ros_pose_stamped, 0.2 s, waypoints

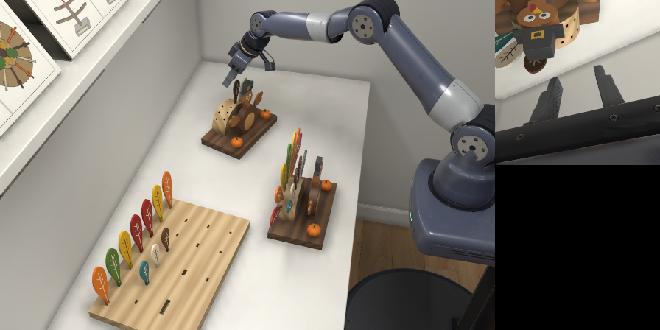R 732 -290 225, 48 -1 -88, 14 99 7, 44. Base. Camera 383 1001 1096, 16 -72 -68, -98 -22 0
pose: {position: {x: 0.7322, y: -0.2901, z: 0.2250}, orientation: {x: 0.078, y: 0.965, z: 0.014, w: 0.249}}
gripper: {position: 0.0439}
base: {forward: 0.0000, left: 0.0000, turn_left: 0.000}

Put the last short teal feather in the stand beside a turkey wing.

pose: {position: {x: 0.7364, y: -0.2360, z: 0.2230}, orientation: {x: -0.033, y: 0.965, z: -0.018, w: 0.258}}
base: {forward: 0.0000, left: -0.0001, turn_left: 0.000}
